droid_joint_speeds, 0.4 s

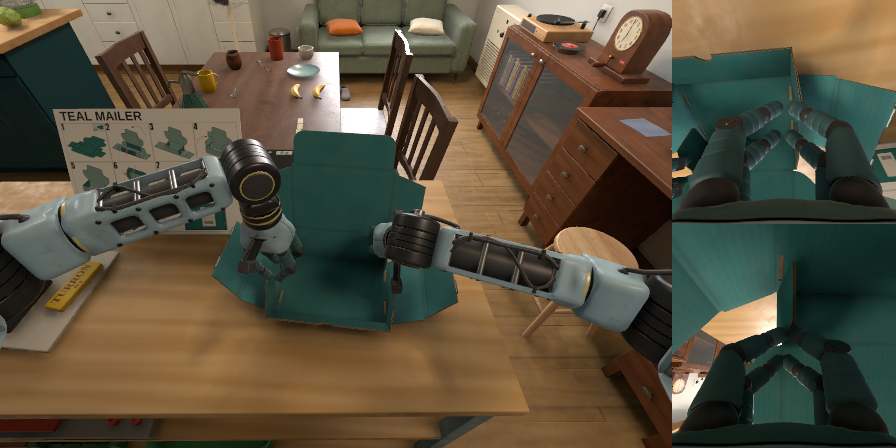R joints 62 38 -81 109 28 -77 -13, 549 -110 93, 64 -2 -77, 4 100 1, 0, tips 17 -4 128, 19 8 131, -19 4 129, -19 -5 130. L joints 76 36 -80 102 79 -92 -37, 461 110 124, 2 -2 -100, 20 98 -2, 4, tips 19 11 131, 19 -9 131, -19 -11 131, -19 9 131. Torso joints 734. Base. Head 0 47. Camera 128 1 595, 68 0 -73, 0 -100 0

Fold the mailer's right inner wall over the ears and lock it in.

[0.00, 0.00, 0.00, 0.00, 0.00, 0.00, 0.00, 1.00, 0.000, 0.000, 0.000, 0.000, 0.000, 0.000, 0.000, 0.000, 0.000, 0.000, 0.000, 0.000, -0.01, 0.02, 0.01, 0.02, 0.00, -0.02, 0.07, 1.00, 0.000, -0.011, -0.004, 0.000, 0.021, -0.009, 0.000, 0.019, -0.008, 0.000, -0.022, -0.009, 0.000, 0.000, 0.000, 0.000, 0.00, 0.00]
